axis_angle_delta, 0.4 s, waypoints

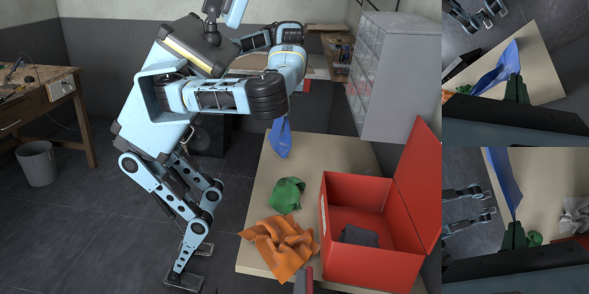R 413 -60 222, 2 12 -99, 100 -1 2, 2. L 413 144 229, 2 -11 -99, 71 71 -6, 2. Base. Camera 430 -1146 672, -19 85 -49, 97 22 0

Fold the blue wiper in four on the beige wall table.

right position: -3.7 -0.1 4.9; rotation: -0.07 0.99 0.10 5.0; gripper: 0.0
left position: -3.4 0.1 4.4; rotation: 0.02 1.00 -0.06 4.5; gripper: 0.1
base: 0.0 0.0 -0.1
